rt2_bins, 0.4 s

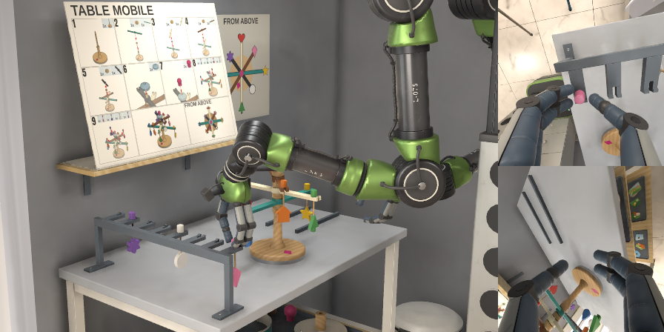R 326 -140 870, 70 3 -72, -70 26 -67, 37, tips 0 -28 145, 12 27 147, -12 26 147. L 381 364 913, 0 0 -100, 96 -27 0, 22, tips 0 20 145, 12 -19 147, -12 -19 146. Base. Camera -534 1478 1405, 60 -77 -22, -79 -62 0

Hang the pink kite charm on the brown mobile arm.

0 128 128 128 128 128 128 180 128 128 128 128 128 128 128 128 128 128 128 128 128 128 128 236 128 125 128 128 132 128 128 131 128 128 128 128
